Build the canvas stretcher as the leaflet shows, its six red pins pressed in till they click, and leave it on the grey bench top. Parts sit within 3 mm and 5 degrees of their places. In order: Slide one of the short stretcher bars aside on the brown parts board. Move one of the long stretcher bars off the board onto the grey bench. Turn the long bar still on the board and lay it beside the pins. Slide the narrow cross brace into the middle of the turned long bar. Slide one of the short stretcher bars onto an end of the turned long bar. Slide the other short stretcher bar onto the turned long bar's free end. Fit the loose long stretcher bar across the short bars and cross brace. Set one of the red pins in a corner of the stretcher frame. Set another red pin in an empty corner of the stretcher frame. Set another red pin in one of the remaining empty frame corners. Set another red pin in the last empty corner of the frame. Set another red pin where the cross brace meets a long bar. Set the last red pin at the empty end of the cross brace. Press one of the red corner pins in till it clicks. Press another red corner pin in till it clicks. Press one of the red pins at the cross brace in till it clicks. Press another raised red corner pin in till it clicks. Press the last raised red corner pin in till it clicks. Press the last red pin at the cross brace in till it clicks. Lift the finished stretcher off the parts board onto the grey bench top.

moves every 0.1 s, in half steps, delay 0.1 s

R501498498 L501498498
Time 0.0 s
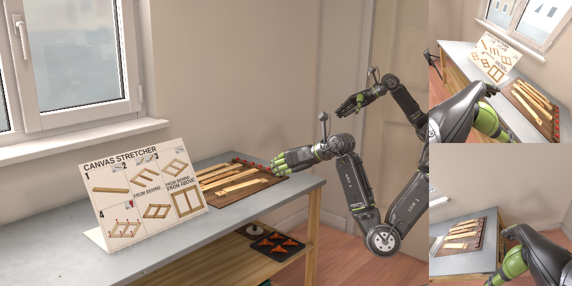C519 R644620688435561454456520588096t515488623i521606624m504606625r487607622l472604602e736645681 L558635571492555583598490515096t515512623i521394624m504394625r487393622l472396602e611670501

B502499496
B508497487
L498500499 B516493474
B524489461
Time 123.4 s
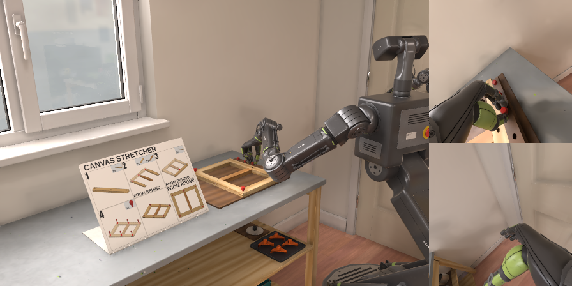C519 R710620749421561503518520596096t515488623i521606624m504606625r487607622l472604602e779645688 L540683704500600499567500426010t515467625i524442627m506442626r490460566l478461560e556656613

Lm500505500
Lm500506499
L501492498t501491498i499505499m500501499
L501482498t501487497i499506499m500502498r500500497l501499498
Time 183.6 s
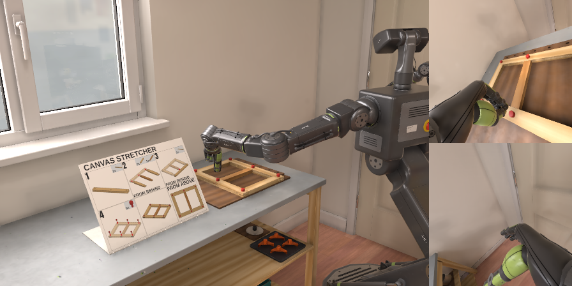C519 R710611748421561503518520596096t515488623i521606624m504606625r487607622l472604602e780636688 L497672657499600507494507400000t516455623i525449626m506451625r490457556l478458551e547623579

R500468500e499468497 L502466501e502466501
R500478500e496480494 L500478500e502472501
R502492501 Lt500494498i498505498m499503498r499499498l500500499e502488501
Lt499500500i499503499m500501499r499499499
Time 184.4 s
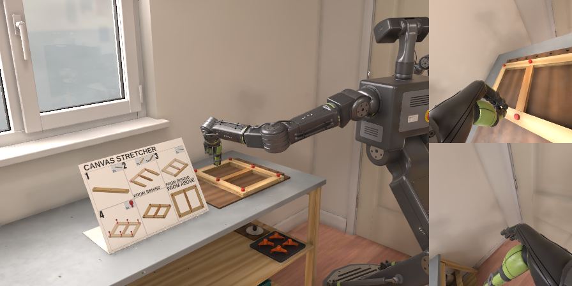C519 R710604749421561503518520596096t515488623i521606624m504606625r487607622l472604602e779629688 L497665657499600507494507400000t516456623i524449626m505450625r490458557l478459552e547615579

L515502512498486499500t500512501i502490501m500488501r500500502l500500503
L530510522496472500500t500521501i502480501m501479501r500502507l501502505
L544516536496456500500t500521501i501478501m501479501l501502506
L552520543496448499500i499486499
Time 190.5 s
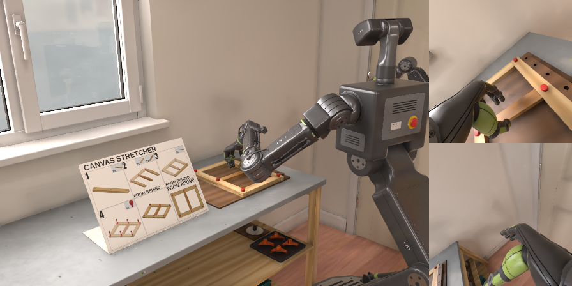C519 R675604727420561498513520597096t515488623i521606624m504606625r487607622l472604602e748629671 L519678675499600500566500424038t515480624i524427626m506427625r490460566l478461559e532644582

L529498526 B496516504
L530498528 B496517503
L530498528500502500500 B495517504
L531498527 B495517504
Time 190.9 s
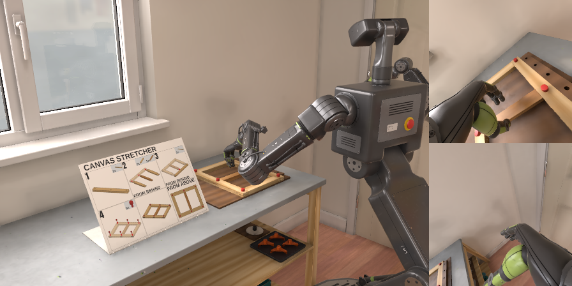C519 R667604722421561497512520597096t515488623i521606624m504606625r487607622l472604602e741629666 L519678675499600499566500425038t515480624i524427626m506427625r490460566l478461559e529646583

L531496527 B495517504
L530496528502502501500 B496517504
L530500528 B496517504
L530498528 B496517504
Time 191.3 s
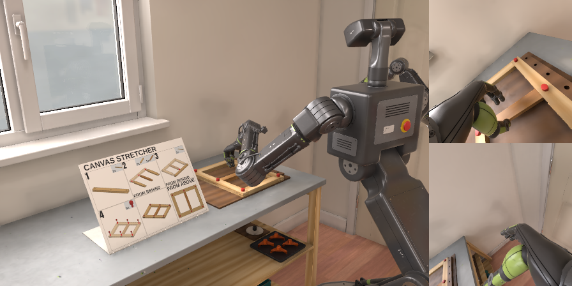C519 R660604717421561496510520597096t515488623i521606624m504606625r487607622l472604602e734629662 L518678675499600499566500425038t515480624i524427626m506427625r490460566l478461559e526648583

L530496528500502500500 B495517504
L531498527 B495517504
L531498527 B496518504
L531498527500502500500 B496518504
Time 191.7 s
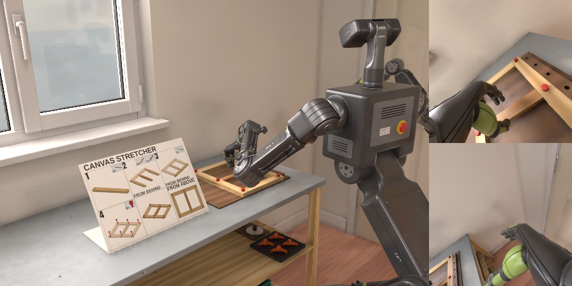C519 R654604712421561495509520598096t515488623i521606624m504606625r487607622l472604602e729629659 L519678675499600499566500425038t515480624i524427626m506427625r490460566l478461559e525648583

L530498528e514496531 B495517504
L530498528e515494529 B495517504
L532496527502502501500 B496517504
L531498527 B496517504
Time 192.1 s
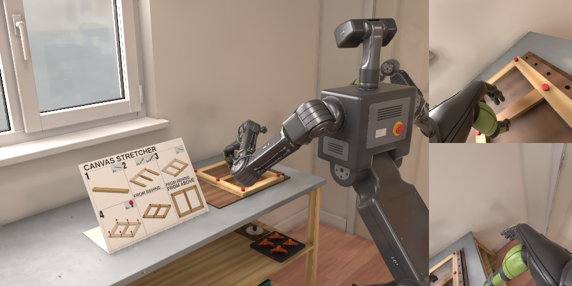C519 R647604707421561494508520598096t515488623i521606624m504606625r487607622l472604602e723629654 L518678675499600499566500425038t515480624i524427626m506427625r490460566l478461559e523648583

L528498528 B496517504
L529498526500502500500 B495517504
L529496526 B495516504
L529496526 B496516504
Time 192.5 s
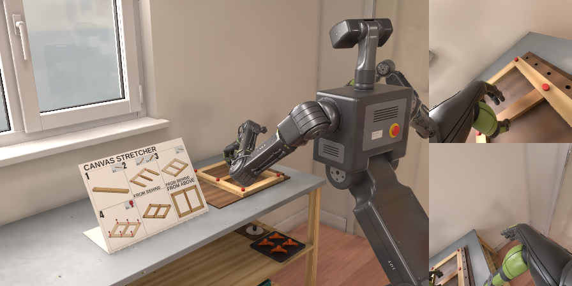C519 R640604702421561493507520598096t515488623i521606624m504606625r487607622l472604602e716629650 L518678675499600499566500425038t515480624i524427626m506427625r490460566l478461559e521647583

L531496527 B496516503
L529500526500502500500 B496516503
L527498525 B496516504
L526496523 B496515504
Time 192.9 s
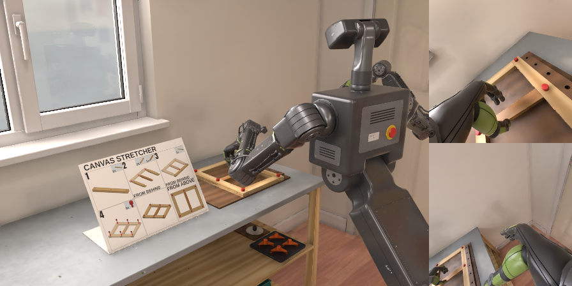C519 R634604697421561492506520598096t515488623i521606624m504606625r487607622l472604602e710629646 L518678675499600499566500425038t515480624i524427626m506427625r490460566l478461559e521647583

L526498523502502501500 B496515503
L528498523 B496515503
L527496525 B496515503
L524496522 B496514504
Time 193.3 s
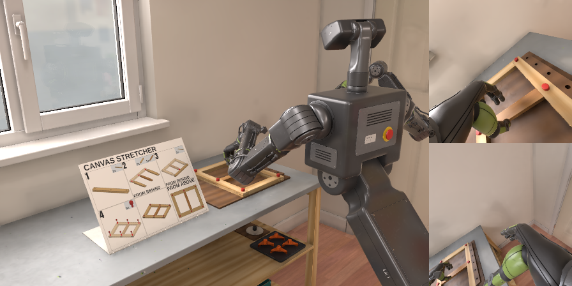C519 R628604693421561492505520598096t515488623i521606624m504606625r487607622l472604602e705629642 L518678675499600499566500425038t515480624i524427626m506427625r490460566l478461559e520646583

L524498522500502500500 B497514504
L524498522 B497513503
L522498521 B497513502
L523498519 B496513503
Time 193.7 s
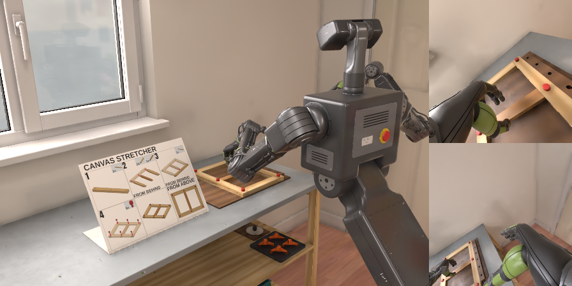C519 R622604688421561491504520598096t515488623i521606624m504606625r487607622l472604602e700629638 L518678675499600499566500425038t515480624i524427626m506427625r490460566l478461559e520644582

L521496517500502500500 B497512503
L521496517e512488519 B497512503
L519498518e512486519 B497511503
L519498518 B497511503
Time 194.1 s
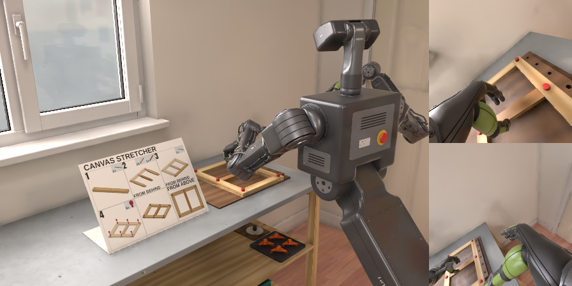C519 R617604684421561490503520598096t515488623i521606624m504606625r487607622l472604602e695629635 L518678674498600499566500425038t515480624i524427626m506427625r490460566l478461559e519641582

L520496516 B497510502
L518496515503502499500 B497510502
L516498515 B498510502
L517498513 B498509502
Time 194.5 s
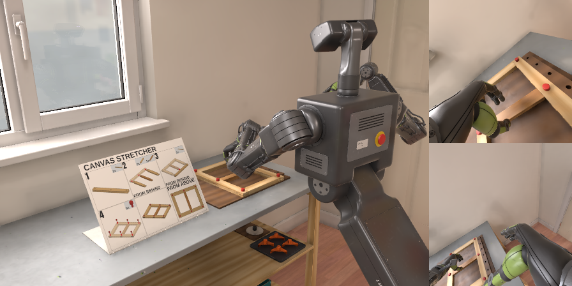C519 R613604681421561490502520598096t515488623i521606624m504606625r487607622l472604602e692629632 L518678674499600499566500425038t515480624i524427626m506427625r490460566l478461559e519639581

L515498512 B498509502
L513496511 B498508502
L513496511500502500500 B498508502
L511498511 B498507502
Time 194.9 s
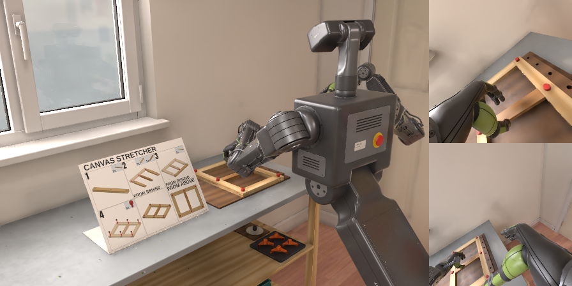C519 R610604678421561489502520598096t515488623i521606624m504606625r487607622l472604602e688629630 L518678674499600499566500425038t515480624i524427626m506427625r490460566l478461559e519638581

L512498509 B498506501
L510496508 B498506501
L510496508 B499505501
L509496505 B499505501
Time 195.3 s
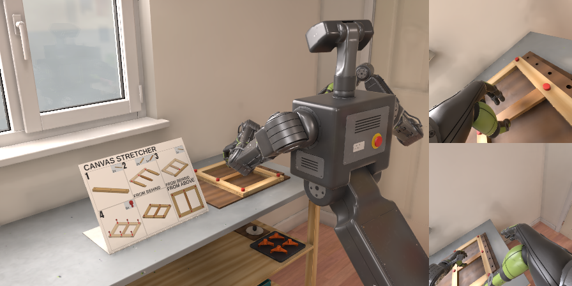C519 R607604676421561489501520598096t515488623i521606624m504606625r487607622l472604602e686629628 L518678674499600499566500425038t515480624i524427626m506427625r490460566l478461559e520636580

L505498504 B499504501
L505498504 B499504501
L506498502 B499503501
L506498502 B499502501
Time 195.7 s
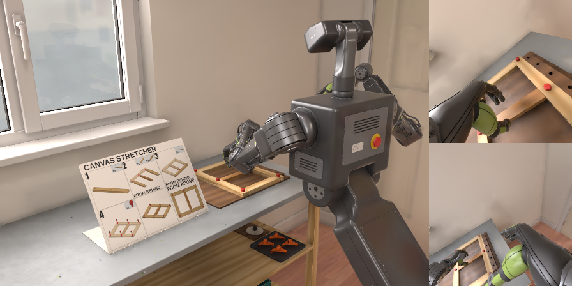C519 R606604675421561489501520598096t515488623i521606624m504606625r487607622l472604602e684629627 L518678674499600499566500425038t515480624i524427626m506427625r490460566l478461559e520634580

B500502501
L503498499
L501498498
hold
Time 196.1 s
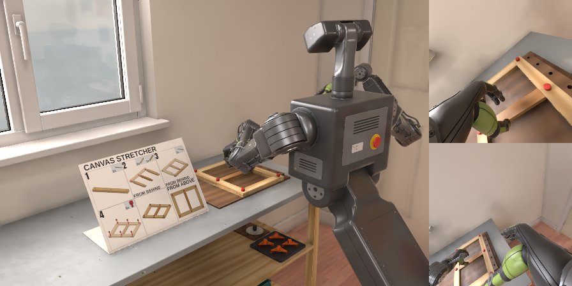C519 R605604674421561488501520598096t515488623i521606624m504606625r487607622l472604602e684629627 L518678674499600499566500425038t515480624i524427626m506427625r490460566l478461559e520634580

hold
L503504499
L504512501e502492505
L505522504501502498500e500488506
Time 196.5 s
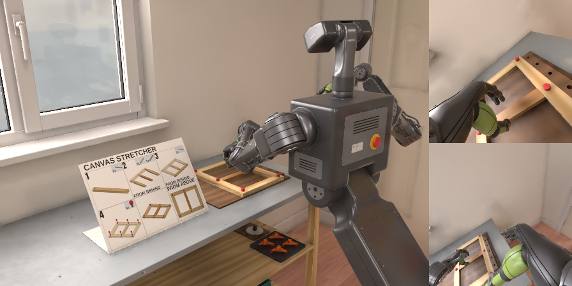C519 R605604674421561488501520598096t515488623i521606624m504606625r487607622l472604602e684629627 L518679674499600499566500425038t515480624i524427626m506427625r490460566l478461559e521634580

L503528503e500490506
L502530501e499490508
L503528499e502492505
L501520498e504494506
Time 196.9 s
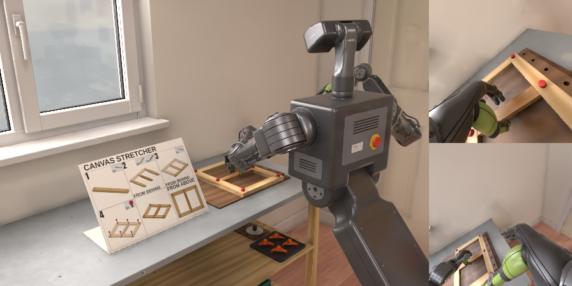C519 R605604675421561488501520598096t515488623i521606624m504606625r487607622l472604602e684629627 L519685675500600499566499425038t515480624i524427626m506427625r490460566l478461559e520632581

L501512498e502494505
hold
hold
hold
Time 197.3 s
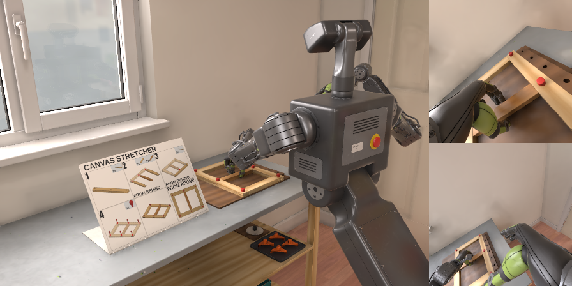C519 R605604675421561488501520598096t515488623i521606624m504606625r487607622l472604602e684629627 L519688676500600499566500425038t515480624i524427626m506427625r490460566l478461559e520631582

hold
hold
L500498496
L498498495
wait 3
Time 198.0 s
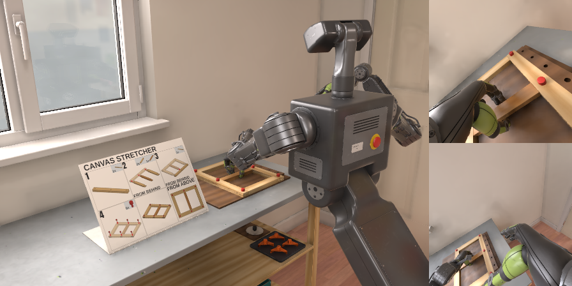C519 R605604675421561488501520598096t515488623i521606624m504606625r487607622l472604602e684629627 L519688675500600499566500425038t515480624i524427626m506427625r490460566l478461559e520631581

Lt500495500i500505500m500505500
hold
Li500506500
Lt500496500i500506500m500505500
Li500506500
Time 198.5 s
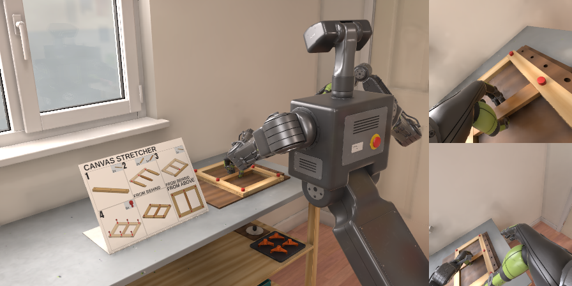C519 R605604675421561488501520598096t515488623i521606624m504606625r487607622l472604602e684629627 L519688675500600499566500425028t515475624i524433626m506432625r490460566l478461559e520631581

Lt500497500i500501500m500505500
Lt501495499i499504499m500502499
Lt502482495i498510497m500507497r500499498l501499498
Lt503470489i498516494m499513494r500500497
Lt503468487i498517493m499514493l501499497
